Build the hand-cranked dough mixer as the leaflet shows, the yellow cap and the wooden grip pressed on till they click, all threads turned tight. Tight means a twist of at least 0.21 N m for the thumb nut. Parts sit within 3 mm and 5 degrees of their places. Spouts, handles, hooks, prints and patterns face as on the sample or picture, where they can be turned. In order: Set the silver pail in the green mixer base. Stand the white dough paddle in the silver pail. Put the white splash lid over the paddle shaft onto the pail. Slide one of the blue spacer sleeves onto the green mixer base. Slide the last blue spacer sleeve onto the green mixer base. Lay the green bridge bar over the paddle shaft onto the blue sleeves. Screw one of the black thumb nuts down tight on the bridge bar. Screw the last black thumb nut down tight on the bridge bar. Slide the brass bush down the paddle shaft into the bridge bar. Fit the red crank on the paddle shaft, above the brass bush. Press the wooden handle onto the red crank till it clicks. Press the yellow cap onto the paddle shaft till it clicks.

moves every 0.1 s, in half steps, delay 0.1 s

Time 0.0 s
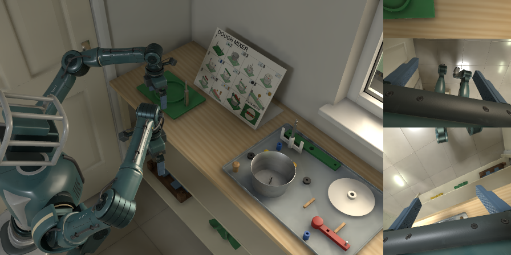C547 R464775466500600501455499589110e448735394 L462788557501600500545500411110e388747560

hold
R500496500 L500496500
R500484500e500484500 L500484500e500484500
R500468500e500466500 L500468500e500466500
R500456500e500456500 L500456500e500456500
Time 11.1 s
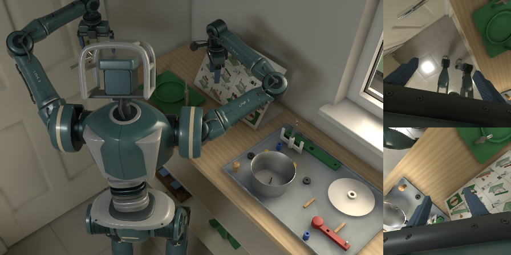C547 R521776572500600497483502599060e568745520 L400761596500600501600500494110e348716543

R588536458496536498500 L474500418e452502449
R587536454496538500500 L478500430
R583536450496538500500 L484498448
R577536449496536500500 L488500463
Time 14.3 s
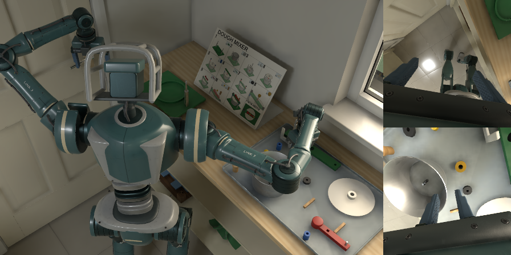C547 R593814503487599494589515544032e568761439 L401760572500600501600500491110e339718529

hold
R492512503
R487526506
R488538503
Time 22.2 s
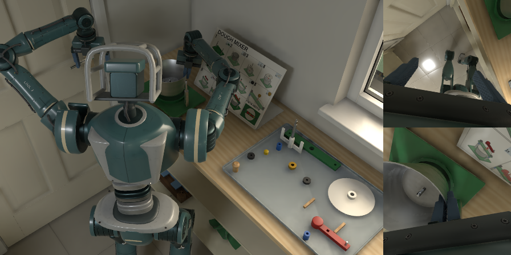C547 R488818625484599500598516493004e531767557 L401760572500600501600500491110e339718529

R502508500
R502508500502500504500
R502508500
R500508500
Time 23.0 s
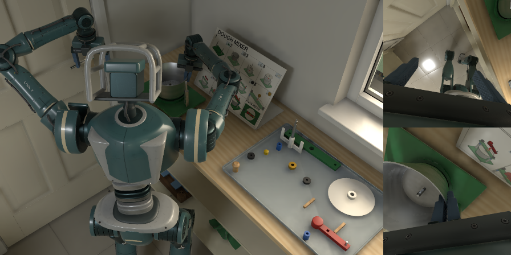C547 R489824625483599501598517493004e531770557 L400760572500600501600500491110e339718529

R498508500
R500508500
R500508500
R500512500
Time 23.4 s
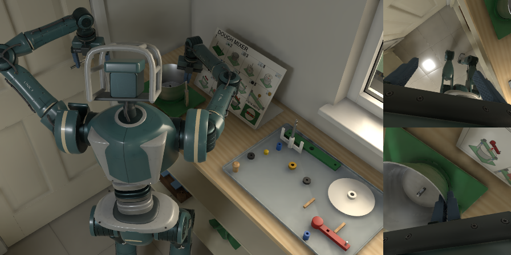C547 R489825625483598501598517494004e532771557 L401760572500600501600500491110e339718529

R500498500500500502500
R498496500498500500500
hold
hold
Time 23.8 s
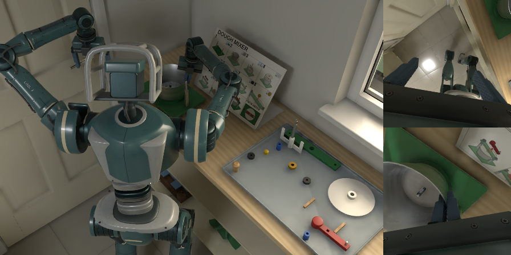C547 R489826625483599500598517494004e531771557 L400761572500600501600500491110e339718529

hold
hold
hold
R500500500
R500502500
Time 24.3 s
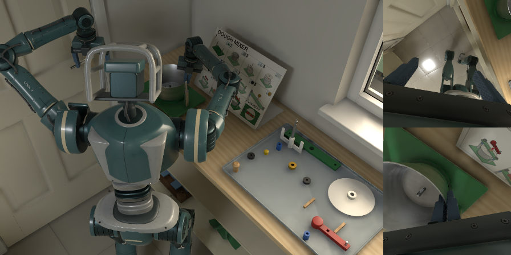C547 R489826625483599500598517494004e531771557 L400760572500600501600500491110e339718529

R500506500
R500506500
R500506500
hold
R498506500
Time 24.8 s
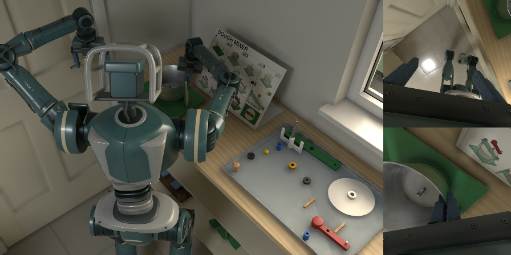C547 R489827625483598500598517494004e531772557 L400760572500600501600500491110e339718529

hold
R500506500
hold
R498506502
R500506500
R502506500
R502506498
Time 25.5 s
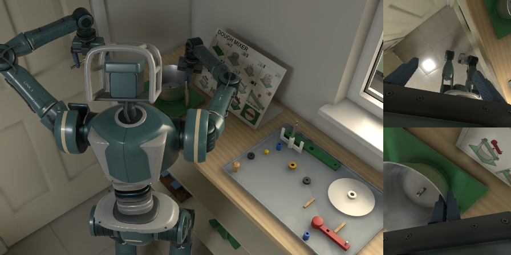C547 R489827625482598500598518494004e531772557 L400760572500600501600500491110e339718529

R500506498
R498506498
hold
R496506500
hold
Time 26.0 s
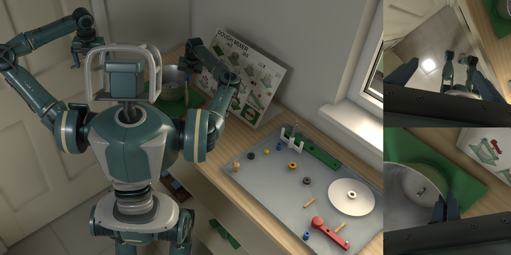C547 R489827625482598501598518494004e532772557 L400760572500600501600500491110e339718529

R496506502
hold
R498506504
hold
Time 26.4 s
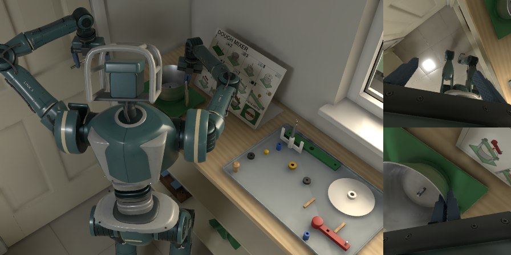C547 R489827625483598500598517494004e531772557 L401760572500600501600500491110e339718529

R500504504
hold
R502506504
R504506502
R504504500
R504506500500502500500
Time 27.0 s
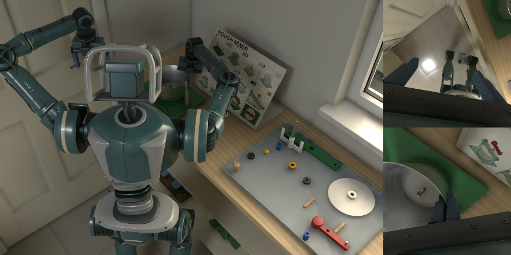C547 R489827625482598500598518494004e531772557 L400760572500600501600500491110e339718529

R504506498
R504506496
R503506494
hold
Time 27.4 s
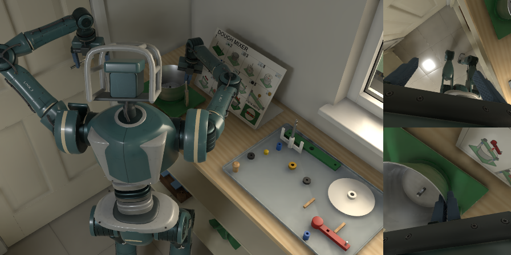C547 R489827625482598501598518494004e532772557 L400760572500600501600500491110e339718529

R500506496
R498506496
R496506496
R496506496
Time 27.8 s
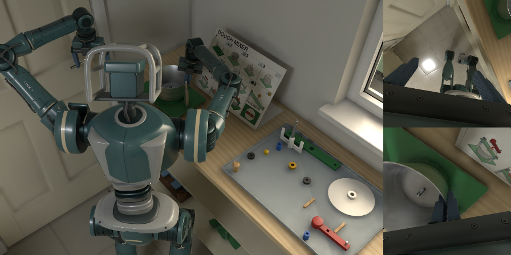C547 R489827624483598501598517493004e532772557 L400760572500600501600500491110e339718529

R494506497
R492506499
R492506501
R492506503
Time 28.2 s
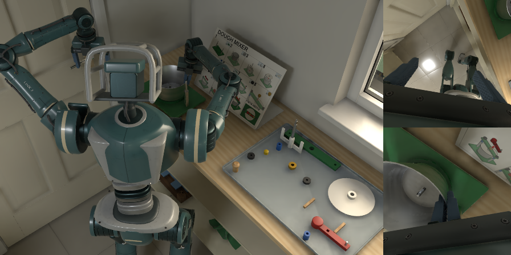C547 R489827624484599500598516493004e531772557 L401760572500600501600500491110e339718529

R492506503
R493506505
R493504505
R493504507
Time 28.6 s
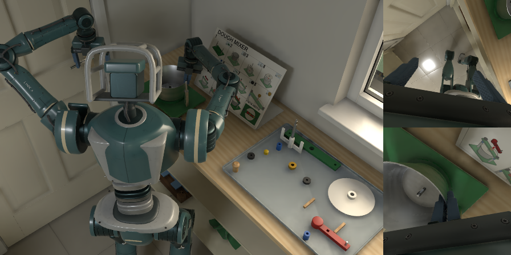C547 R489826625484599500598516494004e530772557 L401760572500600501600500491110e339718529

R493504507
R493504509
R495504507
R496504504502498504500
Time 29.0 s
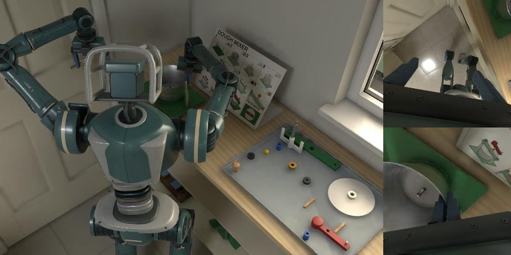C547 R489826625483599499598516494004e529772558 L401760572500600501600500491110e339718529

R498504500502494504500
R498504498502494502500
R500504496500494502500
R502504496
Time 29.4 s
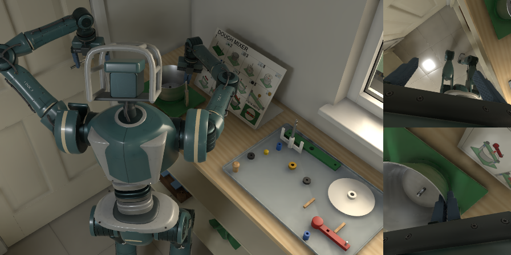C547 R489827625483599500599517498004e530772557 L400760572500600501600500491110e339718529

hold
R500504496498502500500
R502506496
R502506498
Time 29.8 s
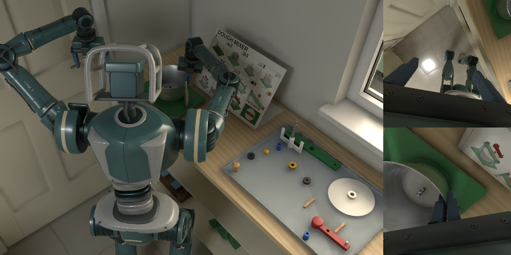C547 R489827625483598500598517498004e531772557 L400760572500600501600500491110e339718529

R504506500498500502500
R504506498
R506506497
hold
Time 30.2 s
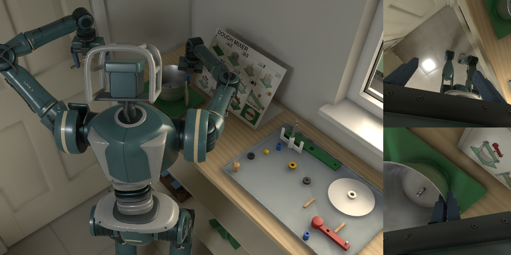C547 R489827625482598500598518497004e531772557 L400760572500600501600500491110e339718529

R506504497
R507506495500500498500
R509506495
R509506493
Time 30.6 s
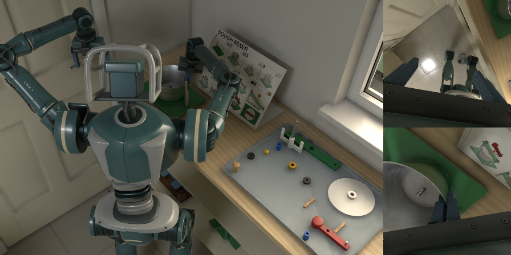C547 R489827625481598501598519497004e532772556 L400760572500600501600500491110e339718529

R509506493
R511506491
hold
R509506489
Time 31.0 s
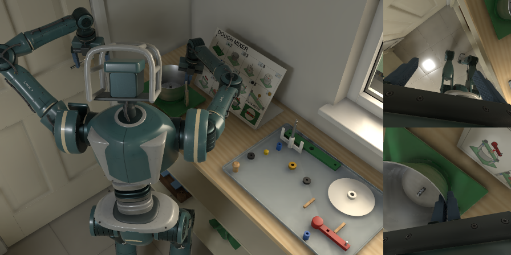C547 R489827625481598502598520497004e533772556 L400760572501600501600500491110e339718529

R507508491496500496500
R504508496498500500500
R502506498498502502500
R500504500500506500500
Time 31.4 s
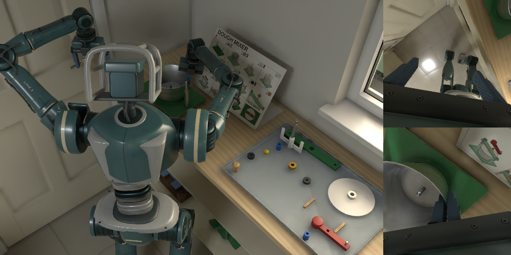C547 R490827624479598502598521496004e534773556 L400760572500600501600500491110e339718529

R500500502500508500500
R502500500500508500500
R502502500
hold
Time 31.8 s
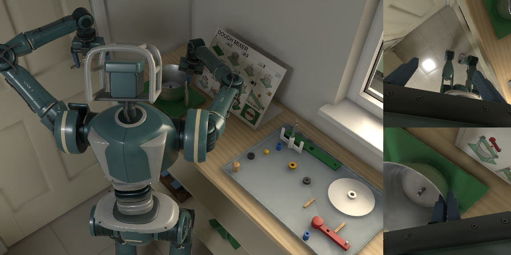C547 R489827624480598502598520491004e534772556 L400760572500600501600500491110e339718529

R502504502500500500500
R502506502502498500500
R502506500502496500500
R502506500502496500500
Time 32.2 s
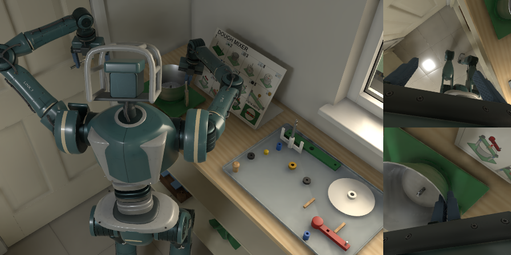C547 R489827624479598502598521492004e534773556 L400760572500600501600500491110e339718529

R492506501
R490504501
R490504501
R490506503
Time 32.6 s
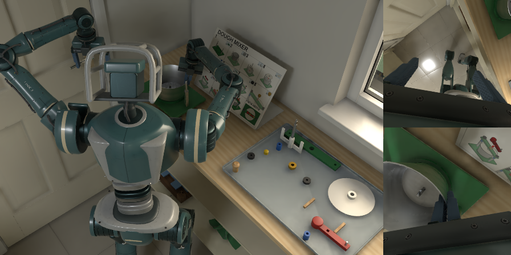C547 R489827624481598502598519493004e533772556 L401760572500600501600500491110e339718529

R488504503
R486504504
R485504506
R485504508
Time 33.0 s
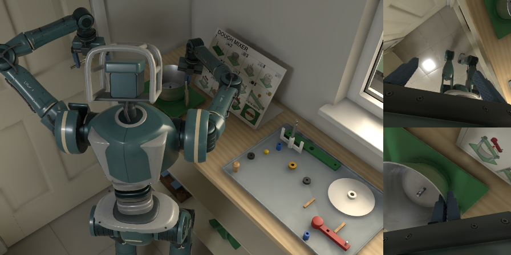C547 R489827624481598501598519493004e532772556 L401760572500600501600500491110e339718529

R483504508
R485504506502498504500
R486502502502496504500
R490502499503494506500
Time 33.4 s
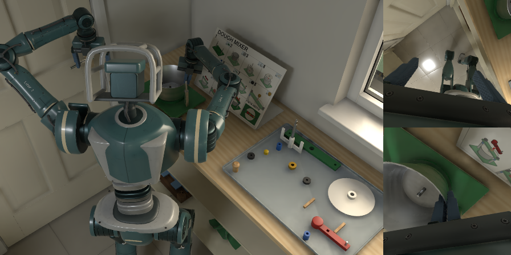C547 R489827625482598501598518494004e532772557 L401760572500600501600500491110e339718529

R494502497503492506500
R496502496
R498504496500500504500
R498504498500504504500
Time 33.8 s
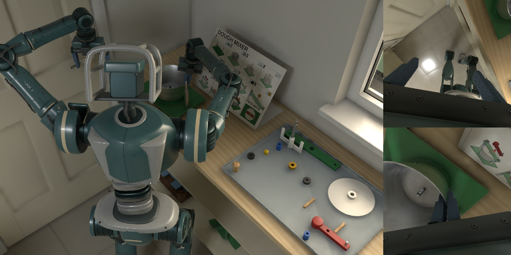C547 R489827625481598502598519497004e533772556 L400760572500600501600500491110e339718529

R498504498498506502500
R498504500500506502500
hold
R498504502500502502500
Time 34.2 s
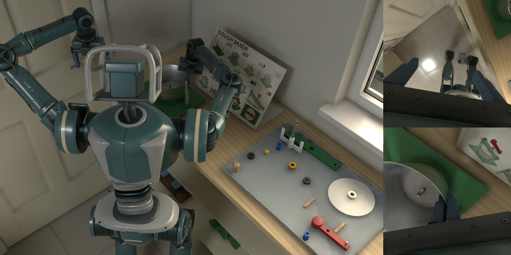C547 R489827625481598502598520493004e533772556 L400760572500600501600500491110e339718529

R500504504
hold
R500504504
R503504506
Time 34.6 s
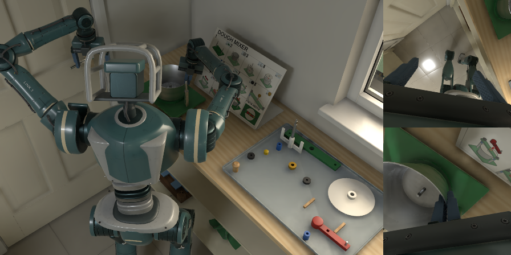C547 R489827625480598501598520493004e533772556 L400760572500600501600500491110e339718529

R505504507
hold
R507504505
R509504507
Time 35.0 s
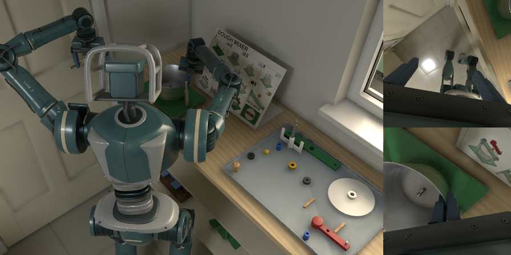C547 R489827625479598501598521493004e533773556 L400760572500600501600500491110e339718529

R511504507
R513504505
R515504504
R516504502
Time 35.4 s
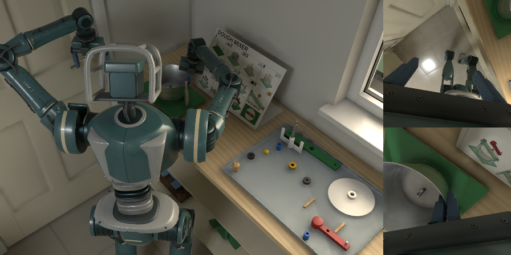C547 R490827625478598501597522494004e533773556 L400760572501600501600500491110e339718529

R510504503502502496500
R506504501502498496500
R504506502502496496500
R504506500502494496500
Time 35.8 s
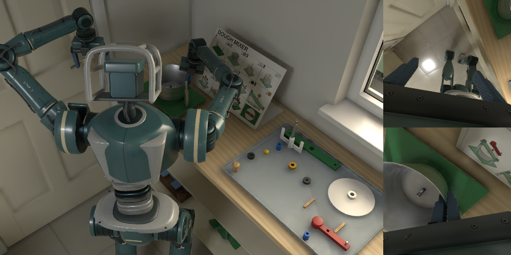C547 R490827625478598501597522495004e534773556 L400760572500600501600500491110e339718529

hold
R506506499
R510506497
R511506495
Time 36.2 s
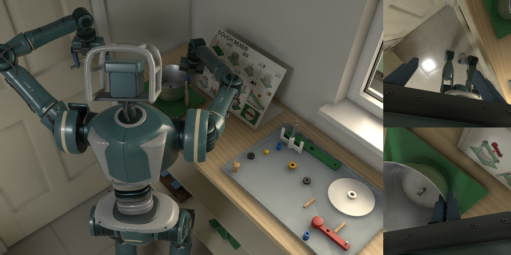C547 R490827625478598502598522497004e534773556 L400760572500600501600500491110e339718529

R513504494
R515506492498498496500
R517506490
R515506490497500494500
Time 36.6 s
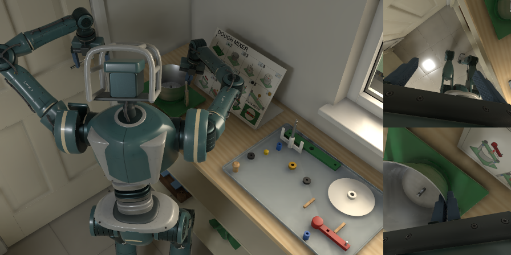C547 R490827625477597503597523498004e536773555 L400761572501600501600500491110e339718529

R511506493495504495500
R508508497495508493500
R504508500495510495500
R502508502497512494500
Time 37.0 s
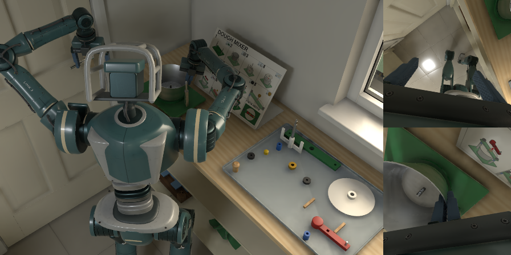C547 R490827624477597503597523495004e536773555 L400760572501600501600500491110e339718529

R502508502
R500506504500504496500
R500506504500498498500
R500506502500494500500
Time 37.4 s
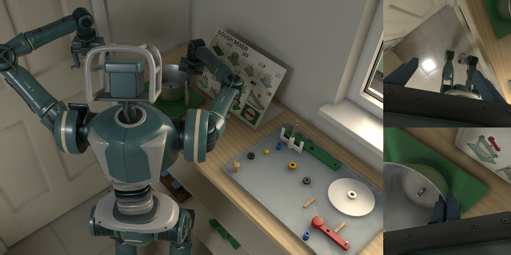C547 R489827624480598502597521491004e534773556 L401760572500600501600500491110e339718529

R497506506502492500500
R495506511
hold
R498504504
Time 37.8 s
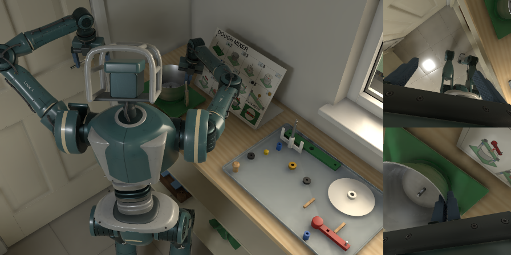C547 R489827625480598501598520495004e532772557 L401760572500600501600500491110e339718529

R498504502
hold
R500502500
hold
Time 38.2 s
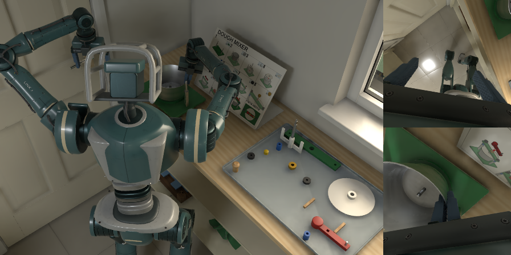C547 R489827625481598501598520495004e532772556 L400760572500600501600500491110e339718529

R502504500
R502504498
R501504494
R501504494
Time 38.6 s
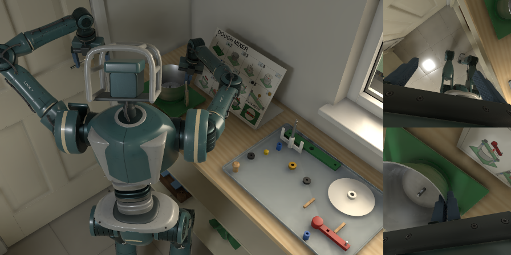C547 R489827625480598502598520495004e534773556 L400760572500600501600500491110e339718529

R501504494
R499504494
R497504492
hold
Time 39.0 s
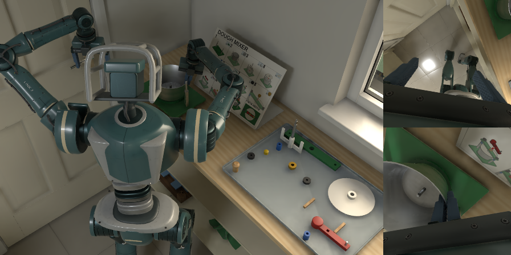C547 R490827624480598503598520495004e535773555 L400760572500600501600500491110e339718529

R499506492
R497504490
R495504491
R493506491
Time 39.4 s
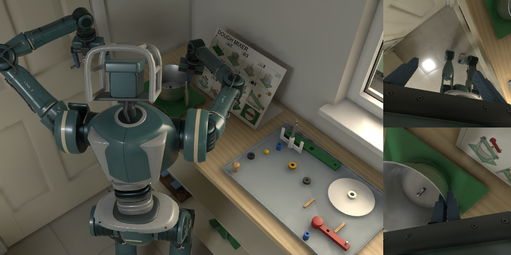C547 R489827624480598504598520494004e536773555 L400760572500600501600500491110e339718529

R491506491
R489506491
R487504491
R487504491
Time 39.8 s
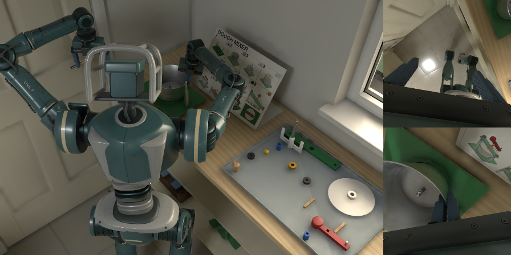C547 R489827624481598504598520493004e535772555 L401760572500600501600500491110e339718529

R485506492
R481504492
R479504494
R481504496496498504500
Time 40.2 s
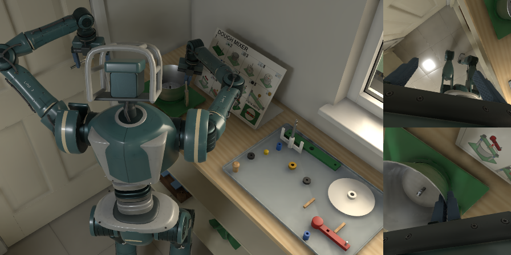C547 R489827624482598503598519493004e534772556 L401760572500600501600500491110e339718529

R486504498498504504500
R488504499498508504500
R492504501500508504500
R494502501501506506500
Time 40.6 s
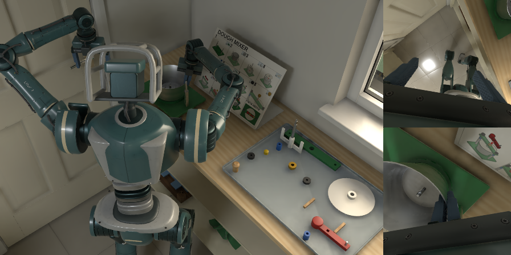C547 R489827623482598502598518488004e534772556 L401760572500600501600500491110e339718529

R498502502
R498502502502500504500
R496502500502498504500
R494502501
